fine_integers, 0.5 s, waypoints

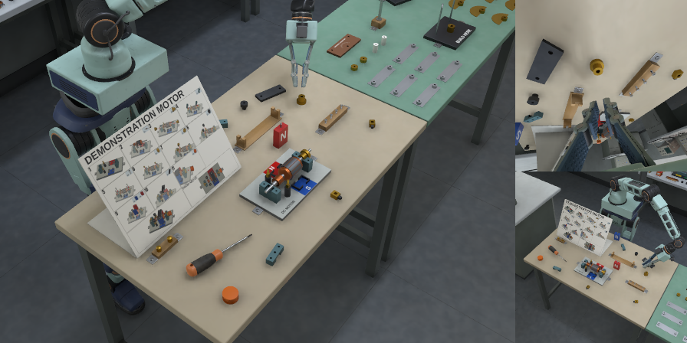R 393 436 101, 36 -51 -78, 82 58 0, 13. Base. Camera 1276 -914 1301, -43 56 -71, 79 61 0
39296,43597,10078,11582,22315,-4065,1293,0,0,0

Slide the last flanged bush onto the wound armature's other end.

38296,45859,7078,5498,20496,-3162,4586,-3,3,-1
